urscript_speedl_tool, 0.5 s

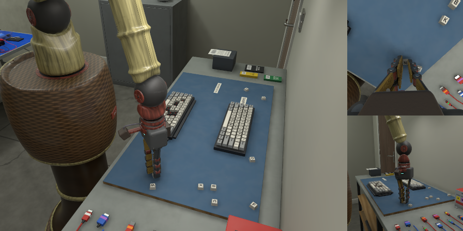R -56 619 602, 0 100 0, 40 0 -91, 14. Base. Camera 657, 0 57 82, 100 0 0

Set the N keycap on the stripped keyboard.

speedl(in_tool([0.069, -0.124, -0.079, 0.00, 0.00, -1.20]), a=5)
rq_move(237)
set_base([0.000, 0.000, 0.000])
